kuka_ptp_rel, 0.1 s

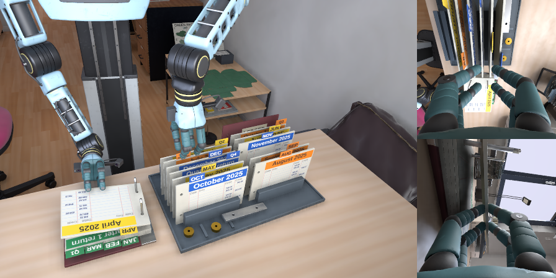R joints 5 -7 -36 30 35 62 -30, 463 -47 810, 99 12 5, -6 12 99, 0, tips 18 -7 130, 19 7 131, -19 8 130, -19 -7 130. L joints 99 31 -126 81 -77 61 54, 532 196 975, 0 1 -100, 98 17 0, 16, tips 18 16 130, 19 -16 131, -19 -17 131, -19 16 131. Torso joints 832. Base. Camera 1111 74 1438, -77 23 -59, 25 97 6

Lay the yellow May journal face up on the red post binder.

R: PTP_REL {A1 0.09, A2 -0.06, A3 0.00, A4 -0.18, A5 0.00, A6 0.05, A7 0.04}
L: PTP_REL {A1 -1.09, A2 0.89, A3 0.09, A4 -0.91, A5 -0.28, A6 -0.63, A7 -1.35}
L: GRIP(16.1)
